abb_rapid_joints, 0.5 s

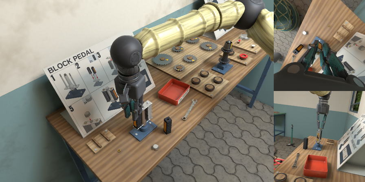R joints 119 39 75 98 112 91 -26, 741 -136 152, 0 -1 -100, 99 -13 0, 16. Torso joints 486. Camera 525 294 667, 31 -68 -66, -93 -37 -6
MoveAbsJ [118.5,38.5,74.8,98.4,112.1,90.6,-25.7], vmax, fine, tool0;
g_MoveTo 16.5;
Set_torso [485.5];

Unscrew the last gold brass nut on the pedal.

MoveAbsJ [123.8,37.1,66.5,96.5,115.9,86.2,32.6], vmax, fine, tool0;
